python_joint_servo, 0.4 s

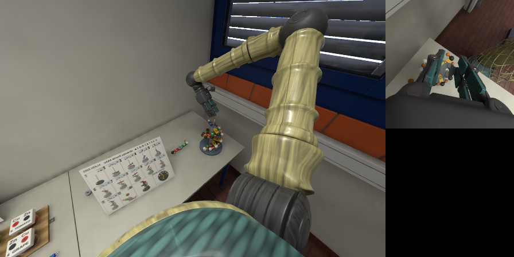R joints 151 54 5 104 -63 -96 -1, 521 -598 362, -60 -19 -78, -30 95 0, 33. Torso joints 787. Base. Head -42 43. Camera 111 -57 841, 54 -49 -68, -67 -74 0
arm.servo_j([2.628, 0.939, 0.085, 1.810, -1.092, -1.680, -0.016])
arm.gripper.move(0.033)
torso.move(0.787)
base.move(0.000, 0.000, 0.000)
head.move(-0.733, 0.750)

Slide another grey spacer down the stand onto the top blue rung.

arm.servo_j([2.599, 0.963, 0.060, 1.771, -1.130, -1.667, -0.050])
arm.gripper.move(0.000)
